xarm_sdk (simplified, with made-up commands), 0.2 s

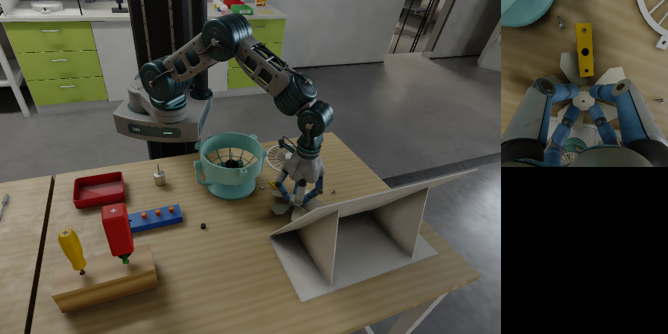R 390 532 43, 0 0 -100, 8 100 0, 29, tips 0 -26 157, 24 0 157, 0 22 157, -24 0 158. Base. Camera 1036 395 654, -78 -1 -62, -7 99 8
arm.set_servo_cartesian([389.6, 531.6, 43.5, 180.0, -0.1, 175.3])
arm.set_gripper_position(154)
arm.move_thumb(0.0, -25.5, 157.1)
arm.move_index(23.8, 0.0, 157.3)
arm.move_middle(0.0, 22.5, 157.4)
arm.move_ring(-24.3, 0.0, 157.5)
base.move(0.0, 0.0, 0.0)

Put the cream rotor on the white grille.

arm.set_servo_cartesian([395.7, 532.1, 42.3, 180.0, -0.1, 178.8])
arm.set_gripper_position(76)
arm.move_thumb(0.0, -13.7, 152.3)
arm.move_index(6.0, -1.0, 149.3)
arm.move_middle(0.0, 3.6, 148.5)
arm.move_ring(-5.4, -1.0, 148.6)
base.move(0.0, 0.1, 0.0)
